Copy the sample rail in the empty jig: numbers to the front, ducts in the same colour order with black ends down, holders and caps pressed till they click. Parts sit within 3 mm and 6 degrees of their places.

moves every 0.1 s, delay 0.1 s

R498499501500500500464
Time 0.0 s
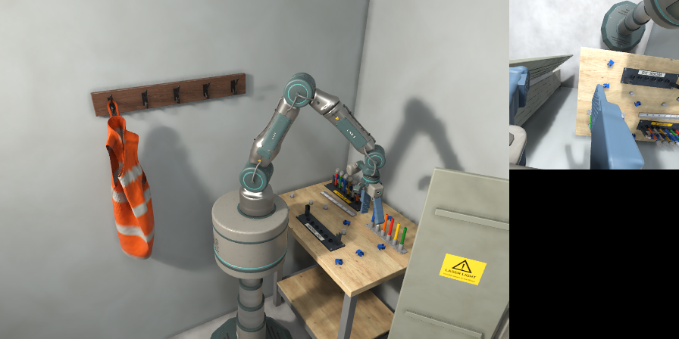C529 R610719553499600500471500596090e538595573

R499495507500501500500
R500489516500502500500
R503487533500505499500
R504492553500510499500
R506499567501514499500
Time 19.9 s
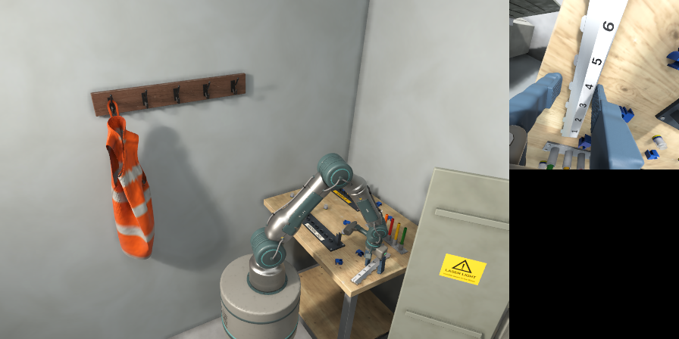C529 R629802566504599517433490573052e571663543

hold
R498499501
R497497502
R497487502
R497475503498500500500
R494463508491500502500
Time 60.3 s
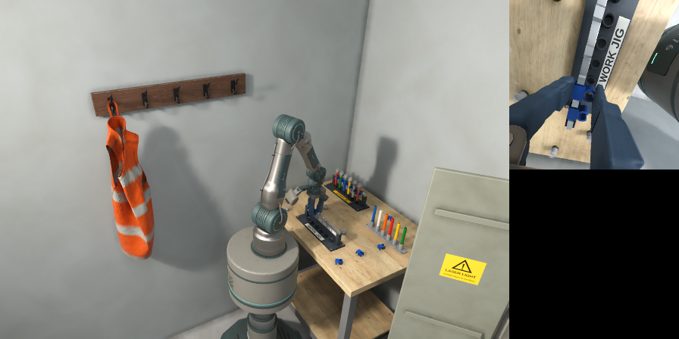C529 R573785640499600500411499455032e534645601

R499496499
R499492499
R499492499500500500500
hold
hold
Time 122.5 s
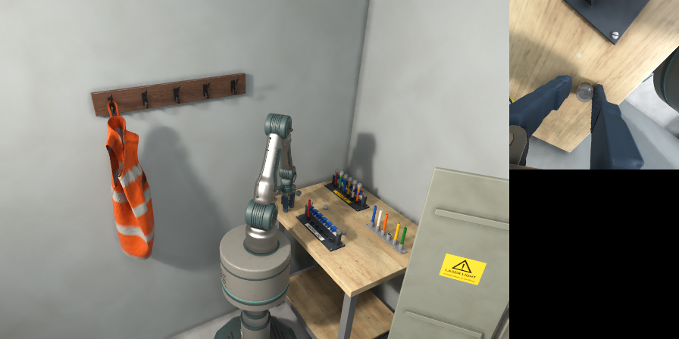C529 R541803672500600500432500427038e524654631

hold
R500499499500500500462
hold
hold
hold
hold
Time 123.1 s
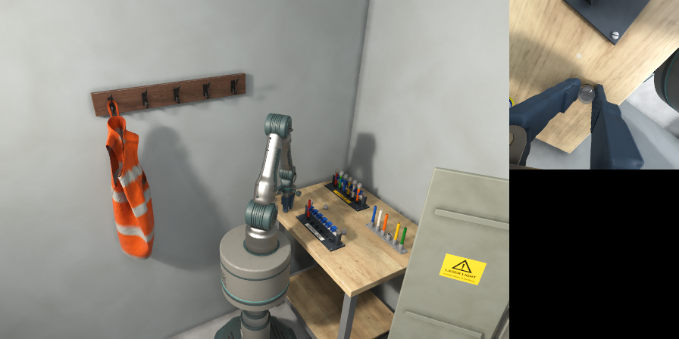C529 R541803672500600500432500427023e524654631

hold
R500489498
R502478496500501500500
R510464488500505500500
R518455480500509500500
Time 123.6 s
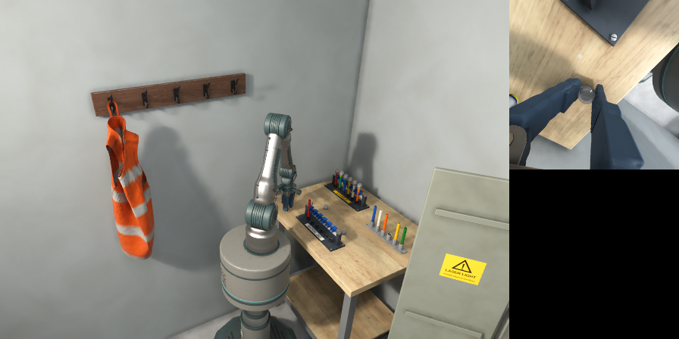C529 R542799672500600500432500427023e523652628

R526451474500512500500
R529452471500514500500
R531454470499515500500
R531455469499514499500
R531460469499512499500
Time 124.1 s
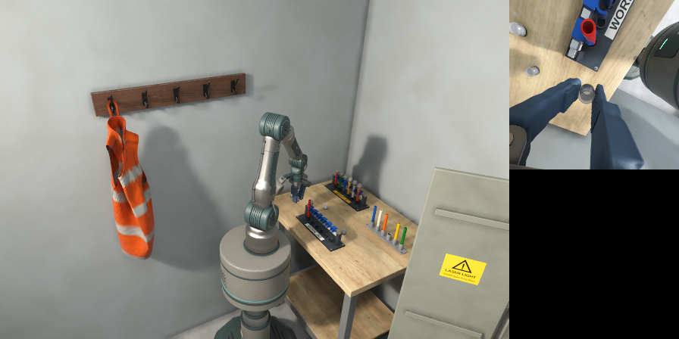C529 R554777660499600501418500442023e518644604

R529468470499510499500
R522485478
R513502487499502499500
R505508494
R501504498
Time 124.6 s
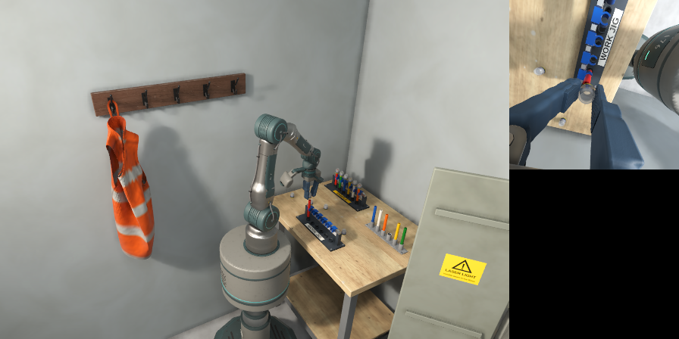C529 R567765649500600501411500454023e515642595

R499500499
hold
hold
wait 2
R500501500499500502500
R500504501499500503500
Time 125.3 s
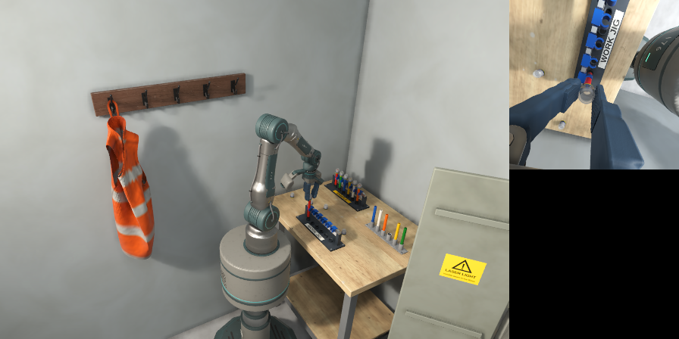C529 R567767648501600500411501454023e515643595

R501508501
R500510500
R499513499
R499514499
R499513499
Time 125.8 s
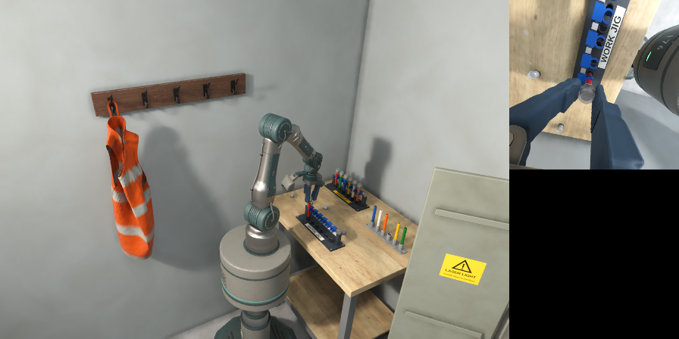C529 R568771649498600499411498454023e519643599

R499510499
R499509498
R499510499
R499512499
hold
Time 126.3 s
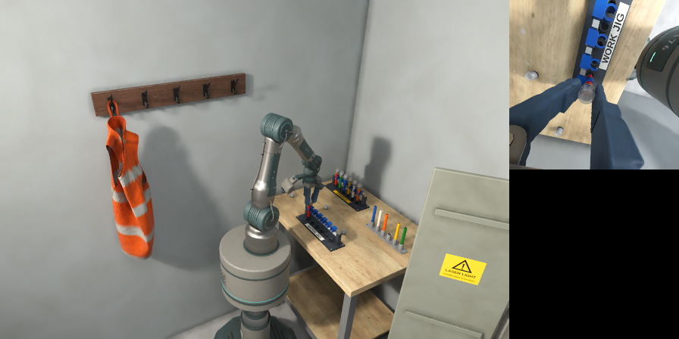C529 R568774649499600500411499454023e521644601

R498507498
R498501498
R499496498
R498492499
R498492499
hold
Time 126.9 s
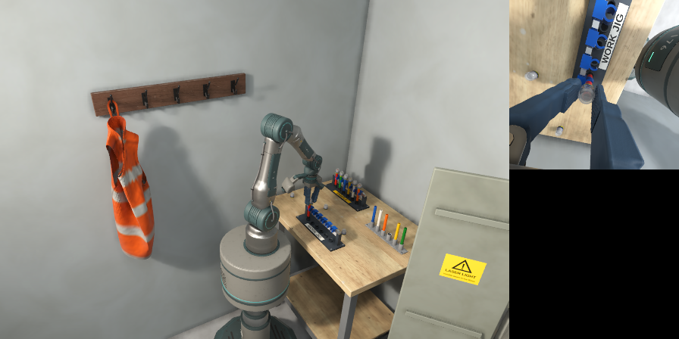C529 R568773649498600499411498454023e520644600

hold
hold
R499507499
R499514499
R499509499
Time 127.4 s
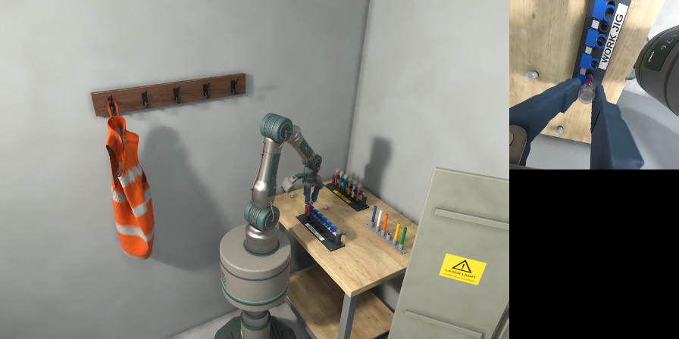C529 R568774649499600499411498454023e520644600

R499500498499500501510
R499499499
hold
R499498499
hold
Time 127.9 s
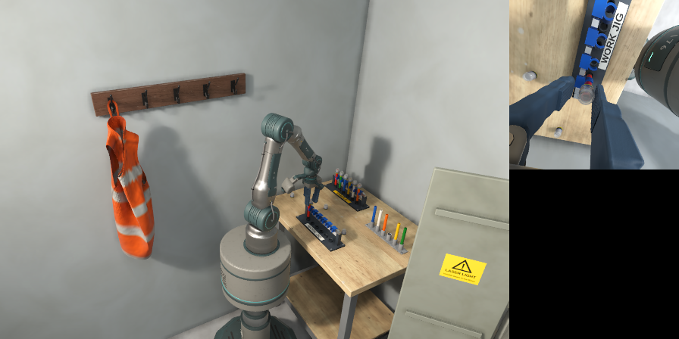C529 R568775649498600499411497454033e521644601

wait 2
R498499499
R497497498
R497488498
R499476498501500500494
R506461495
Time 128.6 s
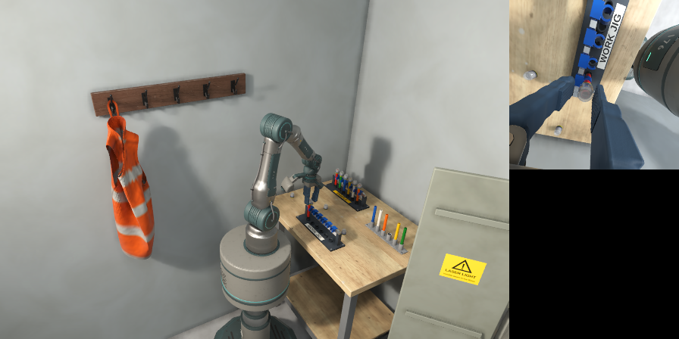C529 R567772649498600499411497454033e520644600

R515451489
R531456481
R544469474
R554484469499501499500
R557493467
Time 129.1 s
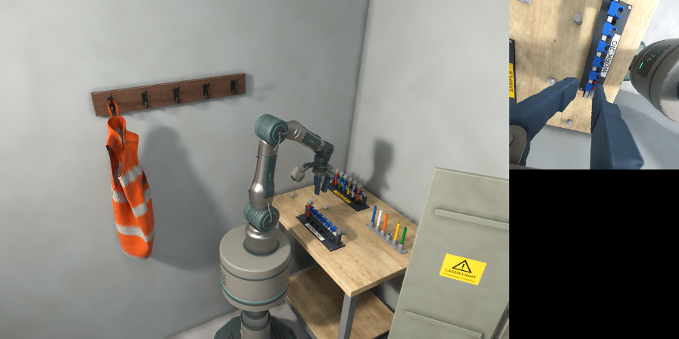C529 R581753641497600500411498454027e515642592

R557499466
R557503466
R557505466
R557506466
R557506466500500498500
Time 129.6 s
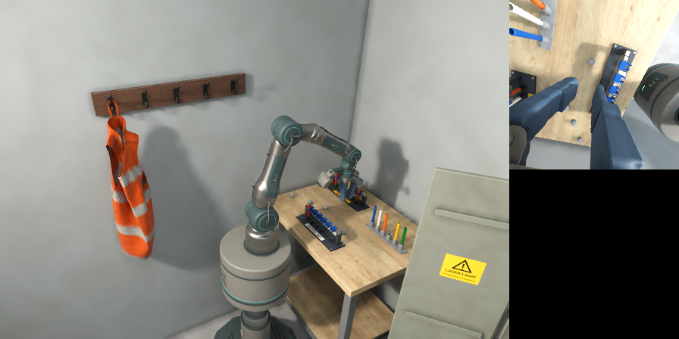C529 R610753625497600500411498455027e530645595

R557506466
R557506466
R557506467
R557506467
R556507467
